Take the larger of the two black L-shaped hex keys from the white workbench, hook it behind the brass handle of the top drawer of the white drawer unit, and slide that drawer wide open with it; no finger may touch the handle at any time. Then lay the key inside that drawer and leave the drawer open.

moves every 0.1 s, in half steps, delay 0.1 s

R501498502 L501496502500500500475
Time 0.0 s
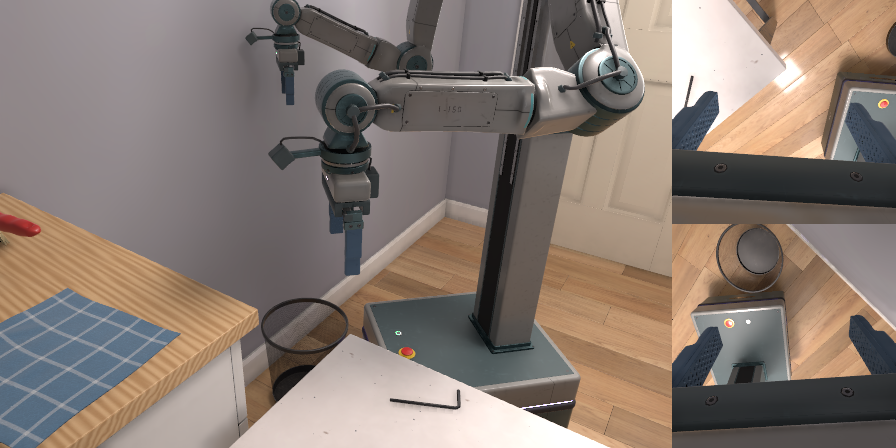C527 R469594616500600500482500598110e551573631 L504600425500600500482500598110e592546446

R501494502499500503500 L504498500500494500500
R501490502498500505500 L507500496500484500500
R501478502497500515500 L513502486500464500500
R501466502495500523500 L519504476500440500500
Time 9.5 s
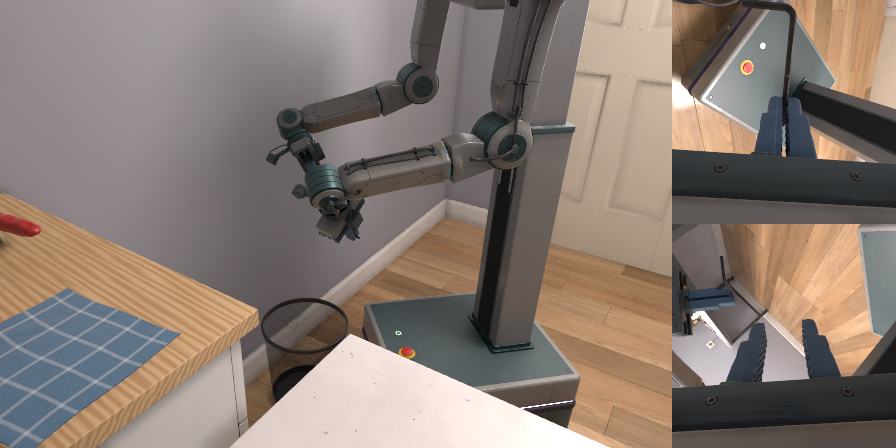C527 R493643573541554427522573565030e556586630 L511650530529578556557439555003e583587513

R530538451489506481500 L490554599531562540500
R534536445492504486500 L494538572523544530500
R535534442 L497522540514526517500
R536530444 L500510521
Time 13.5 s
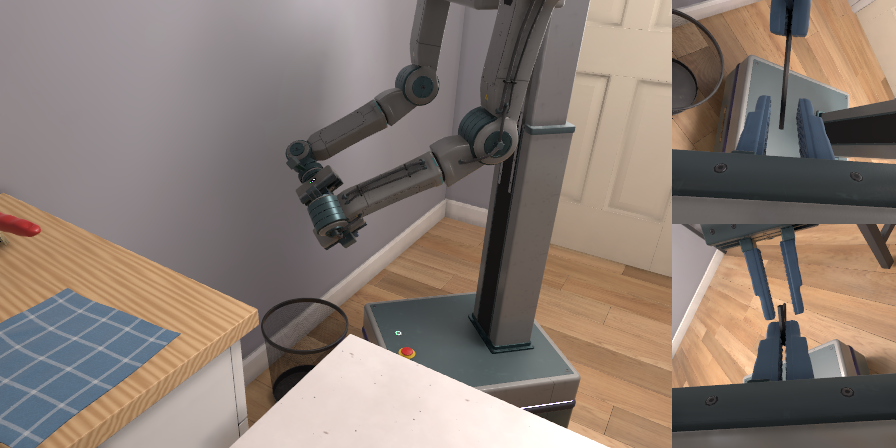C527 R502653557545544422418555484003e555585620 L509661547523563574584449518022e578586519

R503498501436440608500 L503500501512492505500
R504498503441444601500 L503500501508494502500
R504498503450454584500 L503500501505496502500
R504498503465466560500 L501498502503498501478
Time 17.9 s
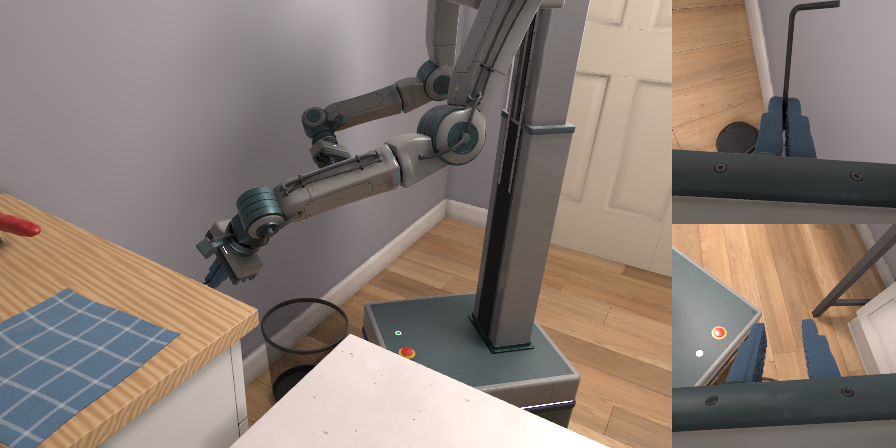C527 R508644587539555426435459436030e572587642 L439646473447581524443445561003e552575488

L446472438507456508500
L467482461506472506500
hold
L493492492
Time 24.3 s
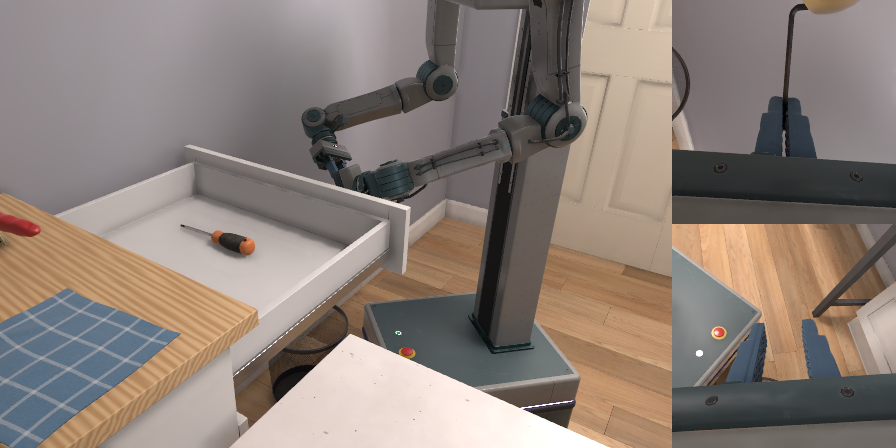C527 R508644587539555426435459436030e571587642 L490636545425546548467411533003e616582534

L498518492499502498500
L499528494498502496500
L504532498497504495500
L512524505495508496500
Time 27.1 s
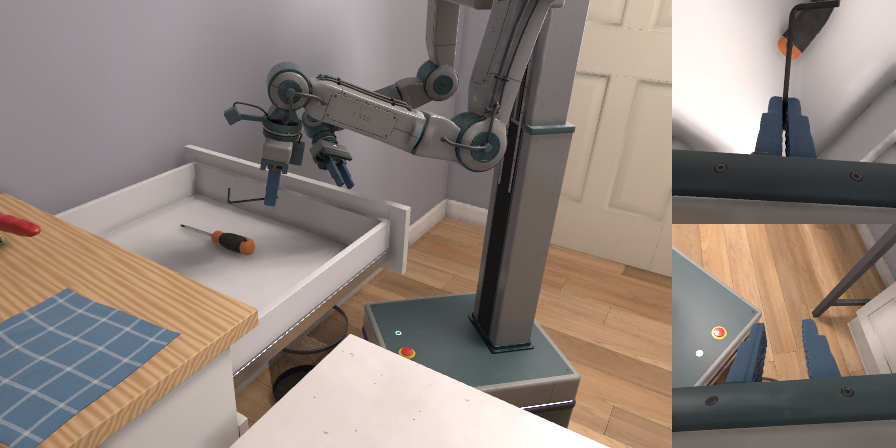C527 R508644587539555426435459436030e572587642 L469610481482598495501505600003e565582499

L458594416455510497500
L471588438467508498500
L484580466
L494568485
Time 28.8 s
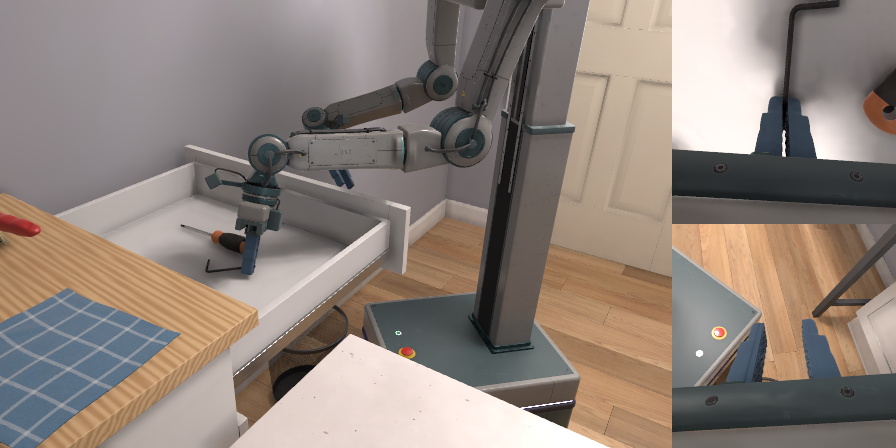C527 R508644587539555426435459436030e572587642 L461635465482593468507534594003e559581501

hold
hold
hold
hold
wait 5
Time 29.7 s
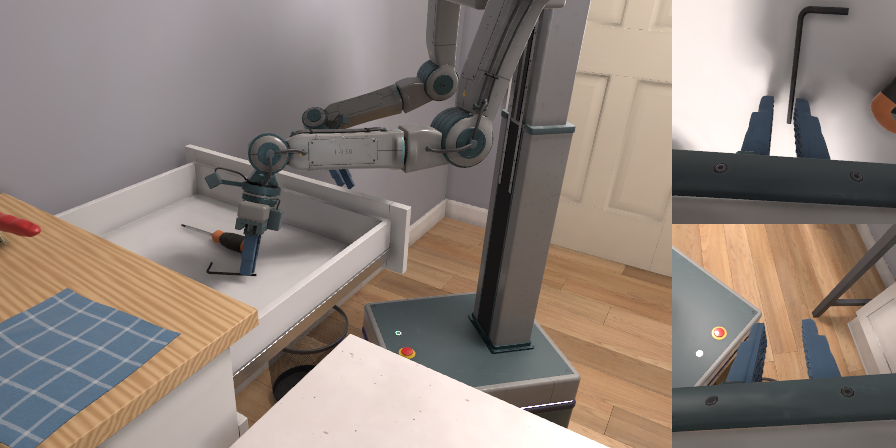C527 R508644587539555426435459436030e572587642 L461634464482593467507535594017e559581501

L501504506
L501498506
L501486506503500501523
L501458506
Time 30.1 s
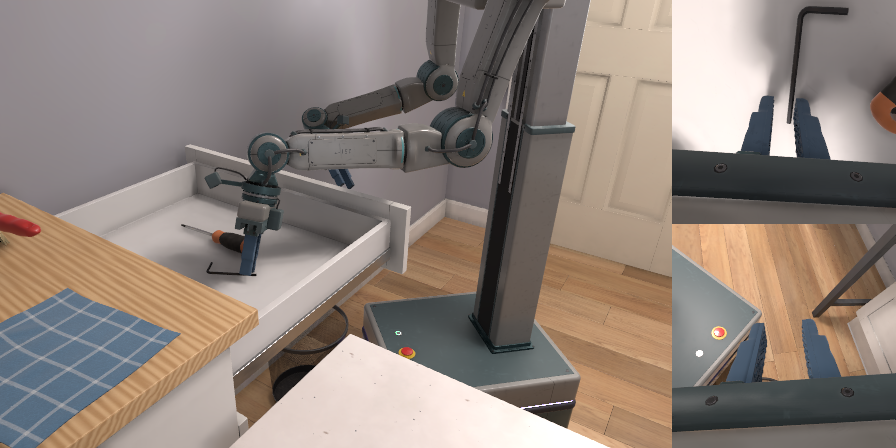C527 R508644587539555426435459436030e572587642 L461634464482593467507535594018e559581501

L502424504
L503390501
L503370501
L500358500
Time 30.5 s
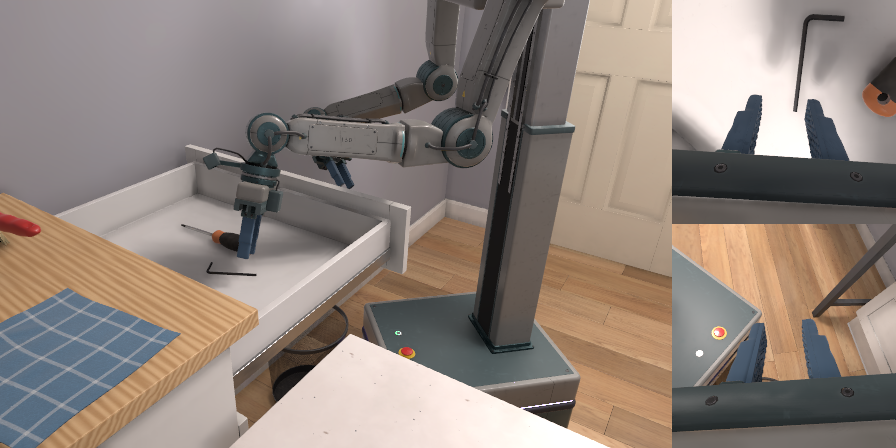C527 R508644587539555426435459436030e572587642 L461623465482593468507534594040e559581501

L500360500
L503380501
L503408501
L503442501
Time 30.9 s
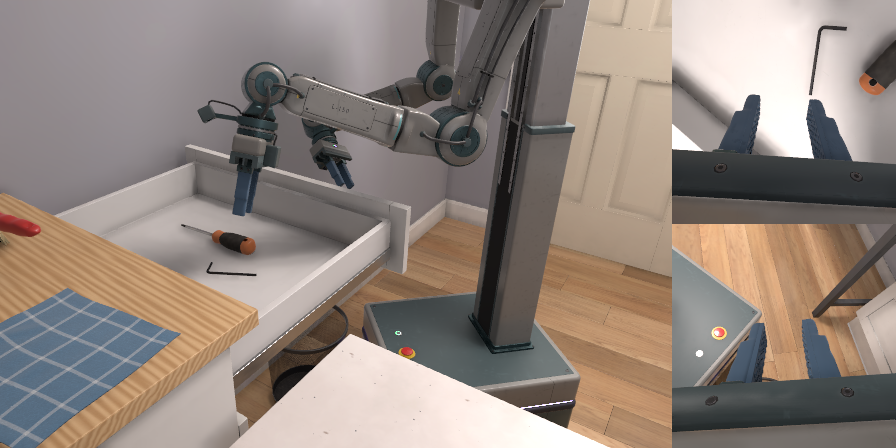C527 R508644587539555426435459436030e572587642 L460602465481593468507534594040e556580498

hold
hold
hold
hold
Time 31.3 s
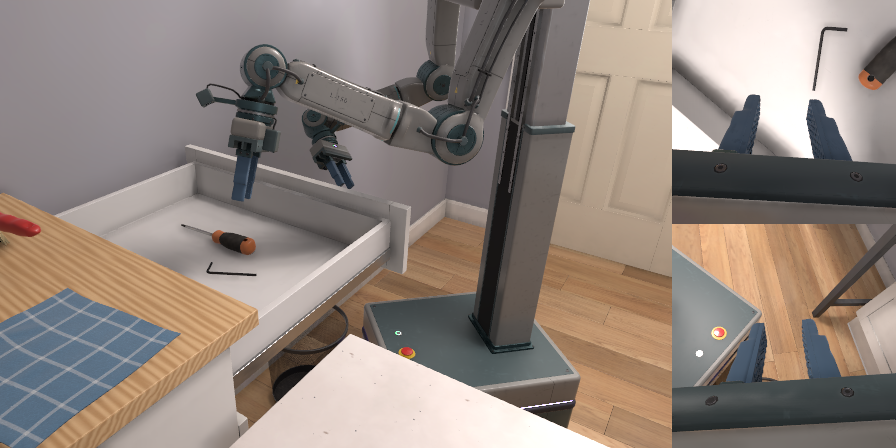C527 R508644587539555426435459436030e572587642 L461597465482593468507534594040e554579498

hold
hold
hold
hold
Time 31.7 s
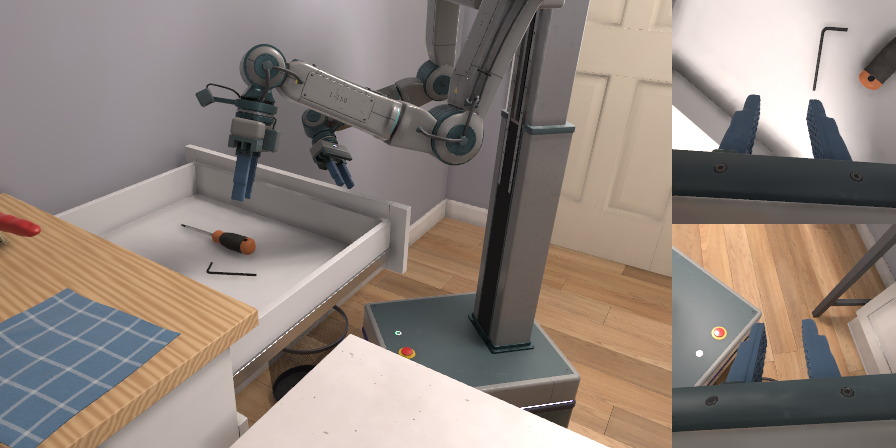C527 R508644587539555426435459436030e572587642 L461597465482593468507534594040e554579497

hold
hold
hold
hold
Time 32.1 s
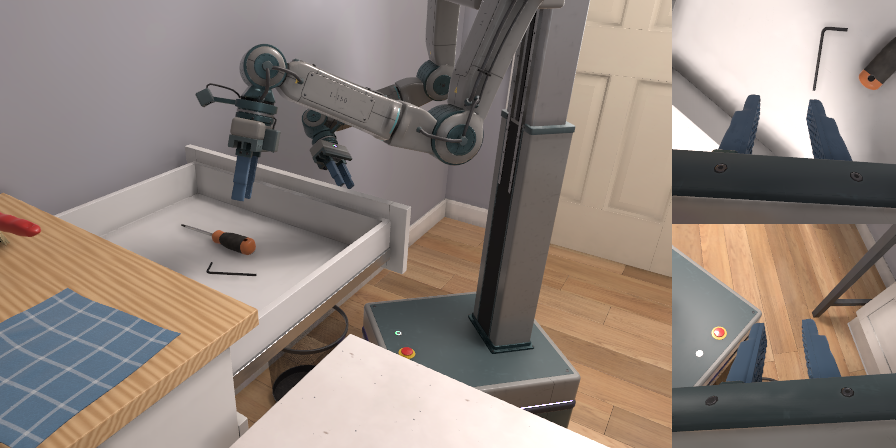C527 R508644587539555426435459436030e572587642 L461597465482593468507534594040e554579497

done
